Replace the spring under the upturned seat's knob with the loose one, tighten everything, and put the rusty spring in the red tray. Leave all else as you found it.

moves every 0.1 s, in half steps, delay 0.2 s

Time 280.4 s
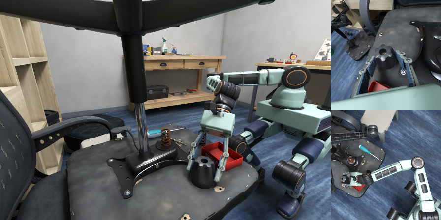C519 R529577340462568437414500551066e571532471

hold
hold
hold
hold
hold
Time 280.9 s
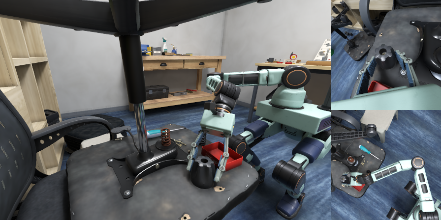C519 R529577340462568437414500551066e571532471

hold
R500500500500500500500
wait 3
R500500500500500500511
hold
hold
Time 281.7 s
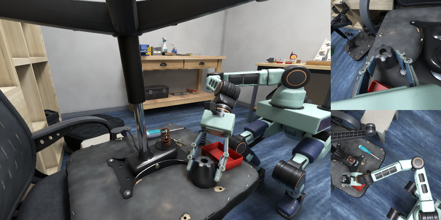C519 R529577340462568437414500551066e571532471

hold
hold
R505490509
R513474520502500499478
R513452538
R511436555501504502500e518466551
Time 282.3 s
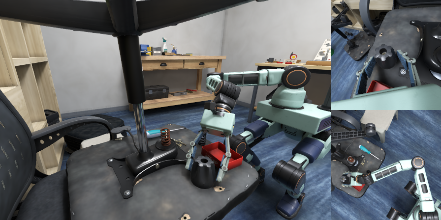C519 R529576341463568437414500551077e571532472

R492438570497508504500e526480558
R464452578495512503500e531488563
R442466583493516504500e533492562
R435472582493518504500e532504553
R437472578494518506500e530504543
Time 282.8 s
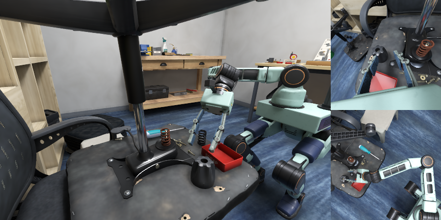C519 R528561356458566438417499556055e577525485

R445482567496514505500e526502536
R457488552497512504500e519500528
R468488537496510502500e514502518
R483492520e508502511
R493498508e504500503
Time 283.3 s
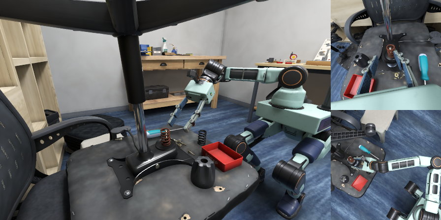C519 R513555376446561442426500567055e585525497

hold
hold
hold
hold
R500498500
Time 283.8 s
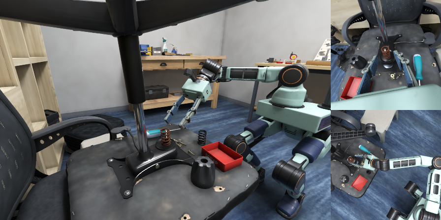C519 R510555379445560442428500569055e586526498

R500498500
hold
hold
R489512488
R477524474
R471532466
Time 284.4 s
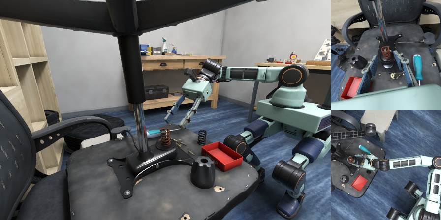C519 R510554379445560442428500569055e586525498

R470530468
R475526475e484518474
R483518482e489520479
R490510489e494510489
hold
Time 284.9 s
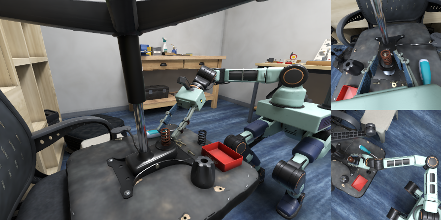C519 R503562371445561442427500569055e580528490

hold
R500498500500500500460
R500500500500500500460
R500500500500500500460
R500500500500500500460
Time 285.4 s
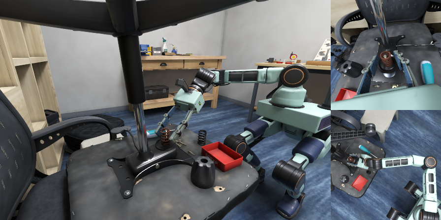C519 R502563370445560442428500569055e579530489

R500500500500500500466
hold
hold
hold
R502476499
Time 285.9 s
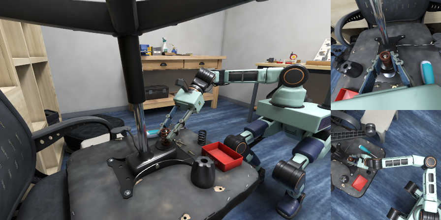C519 R502563370445560442428500569032e579530489

R502448499
R506424499
R517418498498496501500e499460503
R553448493496488502500e510488519
R587492490496482502500e522512533
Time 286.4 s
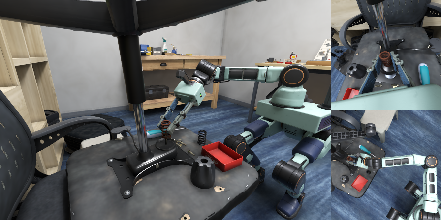C519 R502553370445560442428500569032e579523489

R600516488497480504500
R603520486496478502500e525528534
R602520487496476500500e524528528
R602520487496476502500e525528530
R591518488498480501500e519522524
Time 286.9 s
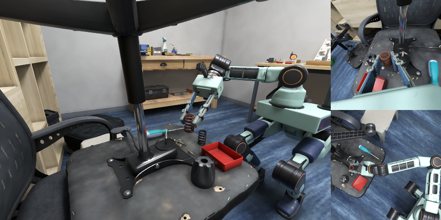C519 R524549367453557433418500557032e584524496

R578516488498482501500e516518517
R559512492497486499500e513514511
R538508496499492498500e507510505
R520506496500494500500e503506501
Re500500500
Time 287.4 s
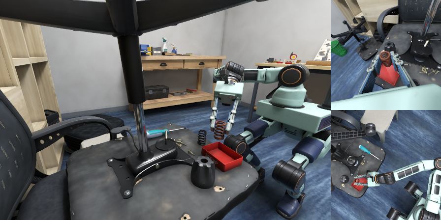C519 R546553364464554424410500543032e589530502

hold
hold
R501516502
R499536503
R499550503
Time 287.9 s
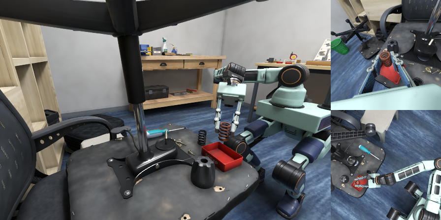C519 R549554363466555423408500540032e590531502

R499556503e511542499
R501554502e512542501
R501550502e507518501
R501540502e503496505
R499528503e501486506
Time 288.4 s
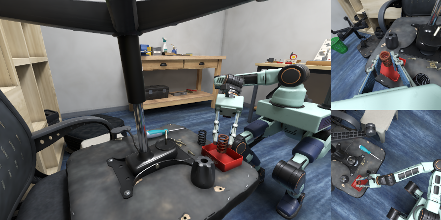C519 R549567363466554423408500540032e592540503

hold
R500504500
hold
hold
R500500500500500500500
hold
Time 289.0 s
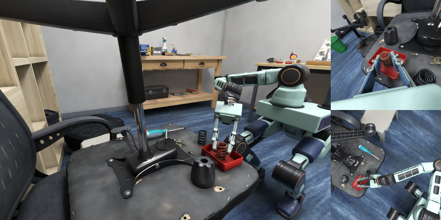C519 R549573364466554423408500540032e593539504

hold
hold
R500500500500500500523
hold
hold
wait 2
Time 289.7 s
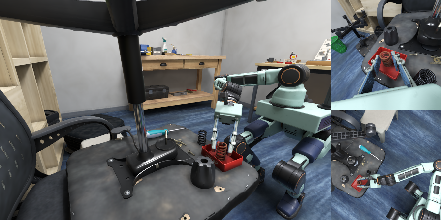C519 R549573364466554423408500540043e593539504

hold
R500492504
R503474514502500499500
R504460534
R500456561504500498500e539440547
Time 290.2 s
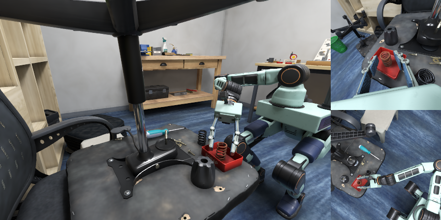C519 R549571364466554423408500540055e593539504

R492464583504500498500e560440559
R482486595505500497500e570454556
R476504596505500497500e568472548
R477512585505500497500e558492537
R482508568505500497500
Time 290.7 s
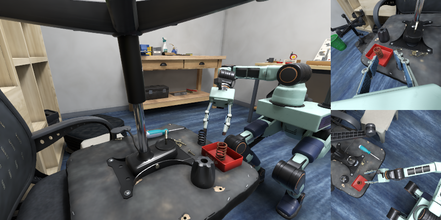C519 R547563385466557425409500541055e605524516

R487504552
R491506534
R496502514502500499500
hold
hold
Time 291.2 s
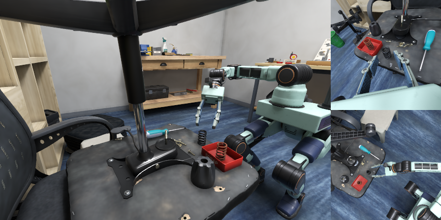C519 R543565400467560427409500541055e617524523

hold
hold
hold
R498502501
hold
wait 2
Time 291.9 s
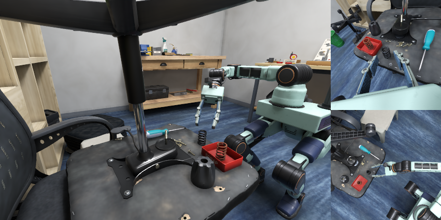C519 R543565400468560427409500541055e617524523

R494512485
R487524471
R483532459
R483532459e456514473
R485524467e465514478
R491518478e478512484
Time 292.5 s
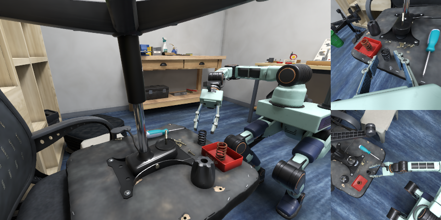C519 R541570394468560427409500540055e611525520

R494510489
hold
R500500500
R500498500500500500460
R500500500500500500460
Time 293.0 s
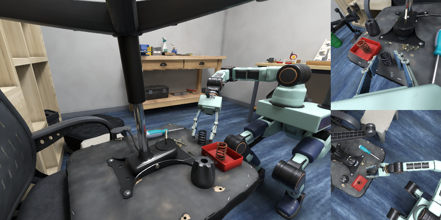C519 R538574389468560427409500541055e605527516

R500500500500500500460
R500500500500500500460
R500500500500500500463
hold
hold
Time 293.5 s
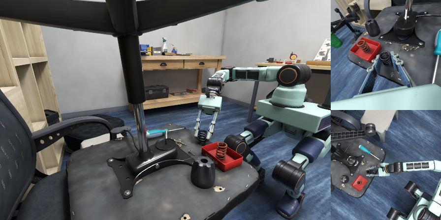C519 R538574389468560427409500541032e605527516

hold
R500478500
R500454500
R495430498501502502500e495460498
R485418492500506500500e489456492
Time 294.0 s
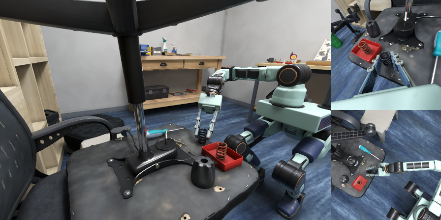C519 R538571389468560427409500541032e605526516

R467418481500514500500e472446476
R448430471498524501500
R434452465498530501500
R428468463498532501500
R436478464499530503500e451478447
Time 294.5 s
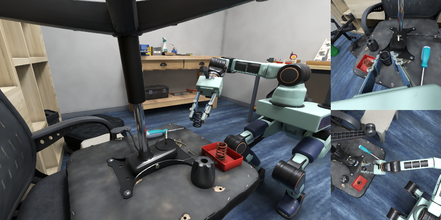C519 R529551384458561432415500553032e600512512

R446484470499524503500e459490452
R459488479498518501500e470496464
R473492487498514501500e480498475
R487496493e490498485
Re497498495
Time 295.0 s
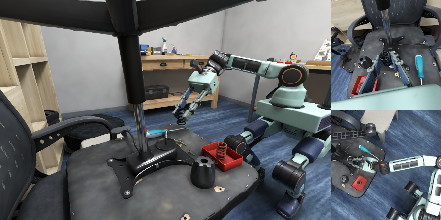C519 R515546376444560443429500570032e588505498

hold
R501502502
R497502499
R482500491
R464500483
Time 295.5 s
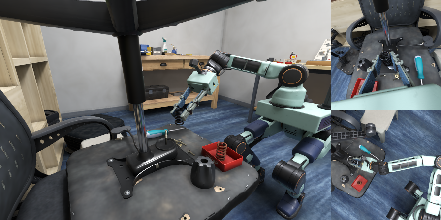C519 R514546376443560444430500572032e586505497

R452506478e475506466
R447514476e471516463
R465534485e480528479
R488552495502500499500e490532494
R501554502503500496500
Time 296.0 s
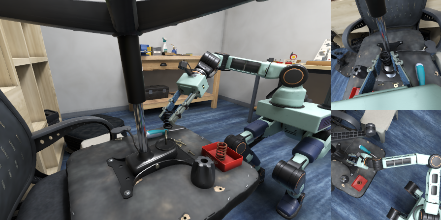C519 R503549371443560444430500571032e581506490

R504550503505500493500
R501540502505500493500
R500530500504500495500
R502514499
R503506501502502499500
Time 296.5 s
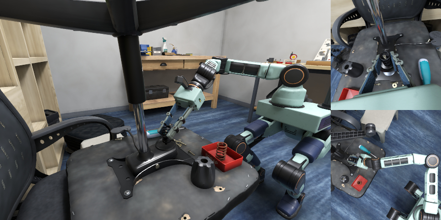C519 R502562371446565446430501571032e579512488

R501500502
R500498500
hold
hold
R500500500499500498523
hold
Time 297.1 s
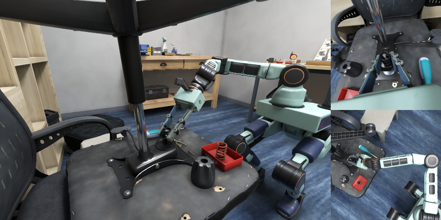C519 R502563371446566447431501572032e578512487

hold
hold
hold
hold
R506492506
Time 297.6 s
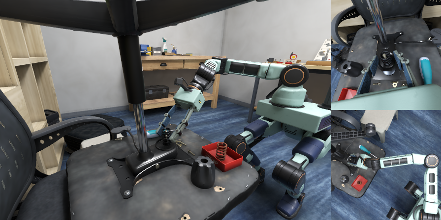C519 R502563371446566447431502572055e578512487

R515474515
R532458517501498502522e519476524
R552448513500494500500e524472528
R565464490502488499500e516476517
R567494456504482498500e494490489
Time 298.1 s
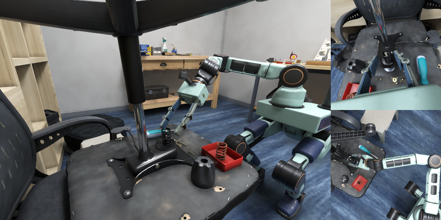C519 R508557373447565446430501571061e581508490

R567518430504480498500e480502470
R566524424502480499500e475506461
R559524432502482499500e476508458
R552524441502484499500e479508464
R543518453502488499500e482506466
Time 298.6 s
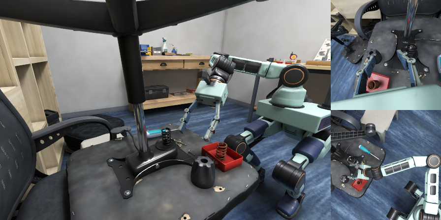C519 R526557359456567440419500559077e580506487

R529512464502490499500e487504475
R517506480
R507502492
hold
hold
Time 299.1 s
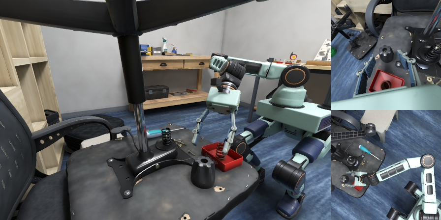C519 R534560349462568438414500552077e575507480

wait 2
R492512489
R484526474
R480536467
R480534466
R482528471
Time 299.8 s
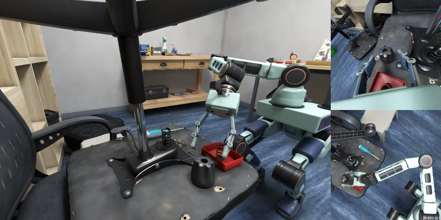C519 R532563346462568438414500552077e574509477

R489520479e491520478
R495510491
R499502498
hold
R500500500500498500460
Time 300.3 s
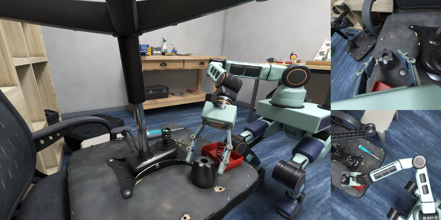C519 R529570340462568438414500552077e570514470

R500500500500498500460
R500500500500500500460
R500500500500500500460
R500500500500500500490
R500500500500500500490
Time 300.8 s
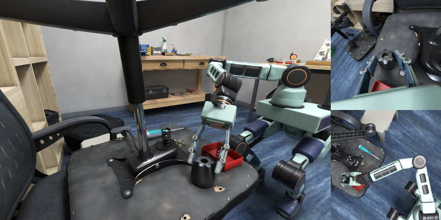C519 R529570340463568437414500551059e571514470

R500500500500500500490
hold
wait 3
R500480500
R498458501
R493436504500498500500e506468506
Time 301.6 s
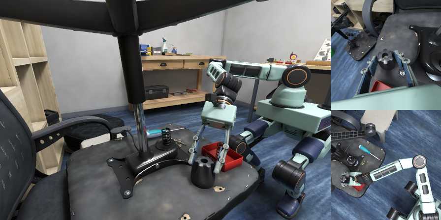C519 R529570340463568437414500551058e571514470

R482424509500492500500e508468511
R465426519500486500500e509474513
R448436525500480500500e506498515
R437450531500476500500e499526512
R433466536500474500500
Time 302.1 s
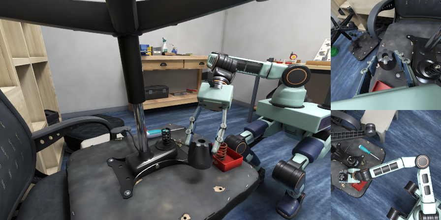C519 R524554342466569435411500546058e572506472

R439478530498476501500
R450482524499480503500
R460486519501486502500
R472490515501490502500
R488494507
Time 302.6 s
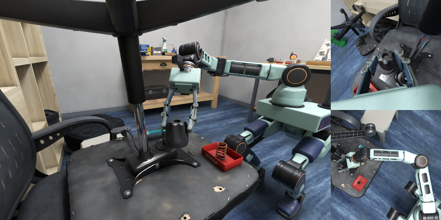C519 R508544351482568429403500525058e571513471

R496498502
hold
hold
R498500522
R494502544
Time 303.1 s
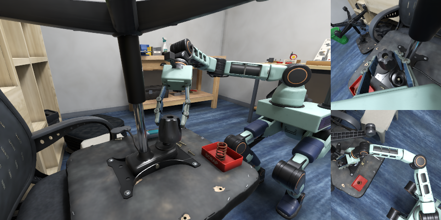C519 R504543352485568428402500521058e570514469

R492500565
R490504571
R492514558
R495528539
R499540519
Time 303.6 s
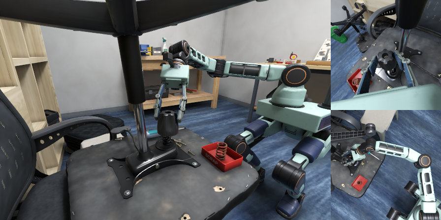C519 R503543365484568428402499521058e573515478

R499546507
R500542500
R500532500e500522500
R501516497e499514498
R503504496e499506498
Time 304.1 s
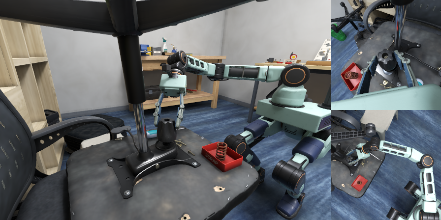C519 R502553370485568428402500521058e575521482

R503500501
R502500504
R500500504
hold
R496500502
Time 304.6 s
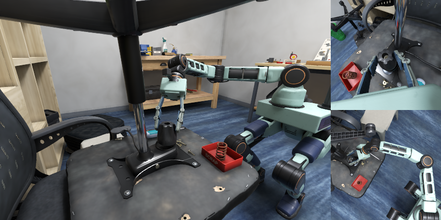C519 R503556371484568429402499521058e575524482

R494500501
R495500498
R498500496
R500500496
R503500496
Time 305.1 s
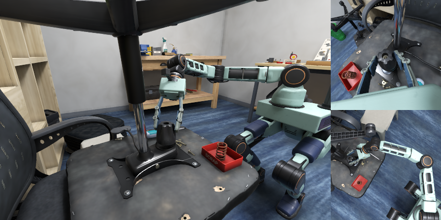C519 R502556371485568428402500521058e575524481

R504500498
R504500500
R505500502
R504500503
R499498503
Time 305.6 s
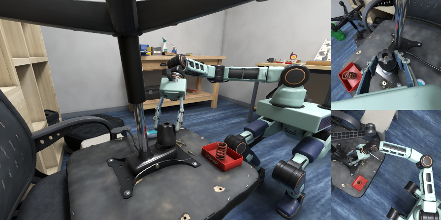C519 R502556370484568428402499521058e575523482

R496498502
R497498499
hold
hold
hold
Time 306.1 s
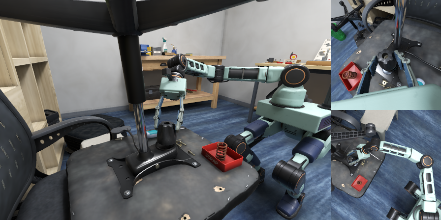C519 R502556371485568428402500521058e575523482

R497500499
R496500500
hold
R500500500
R500504500
R500510500
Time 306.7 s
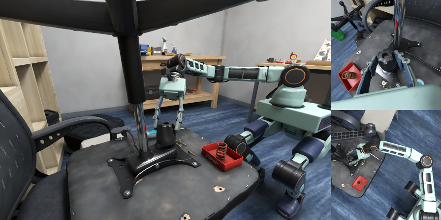C519 R502555370485568428402500521058e575523481

R500516500500502500500
R500526500502504499500
R500534500502504499500
R500540500502504499500
R500544500504504500500
